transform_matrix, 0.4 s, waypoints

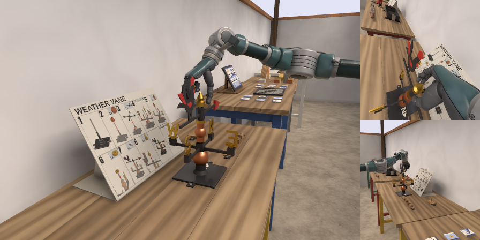R 722 -9 259, -12 16 -98, 80 60 0, 38, tips 15 21 124, 24 73 126, 6 73 125, -10 40 64, -22 39 57. Base. Camera 572 777 429, 26 -92 -28, -96 -26 -2
matrix: -0.584 0.803 -0.119 0.722 0.788 0.596 0.156 -0.009 0.196 -0.002 -0.981 0.259; gripper: 0.038; thumb: 0.015 0.021 0.124; index: 0.024 0.073 0.126; middle: 0.006 0.073 0.125; ring: -0.010 0.040 0.064; little: -0.022 0.039 0.057
base: 0.000 0.000 0.000

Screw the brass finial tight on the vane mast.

matrix: -0.682 0.719 -0.135 0.721 0.704 0.695 0.145 -0.009 0.198 0.004 -0.980 0.258; thumb: 0.015 0.020 0.124; little: -0.021 0.039 0.059
base: 0.001 -0.001 0.000
